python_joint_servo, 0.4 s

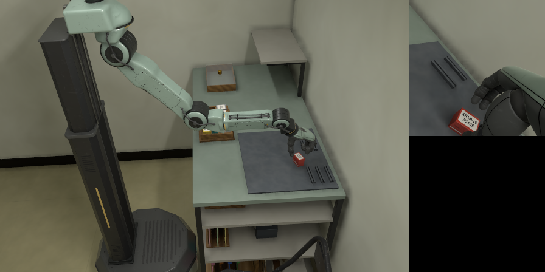R joints 10 37 59 17 -63 -30, 803 -57 80, 0 0 -100, 96 28 0, 51, tips 19 21 149, 31 91 150, 8 91 150, -14 49 79. Torso joints 716. Base. Camera 359 -1313 1178, 1 79 -61, 100 -5 -5
arm.servo_j([0.177, 0.650, 1.026, 0.302, -1.097, -0.516])
arm.gripper.move(0.051)
arm.move_thumb(0.019, 0.021, 0.149)
arm.move_index(0.031, 0.091, 0.150)
arm.move_middle(0.008, 0.091, 0.150)
arm.move_ring(-0.014, 0.049, 0.079)
torso.move(0.716)
base.move(0.000, 0.000, 0.000)

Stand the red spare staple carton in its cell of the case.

arm.servo_j([0.176, 0.659, 0.946, 0.313, -1.029, -0.540])
arm.gripper.move(0.040)
arm.move_thumb(0.019, 0.028, 0.149)
arm.move_index(0.031, 0.086, 0.150)
arm.move_middle(0.008, 0.085, 0.150)
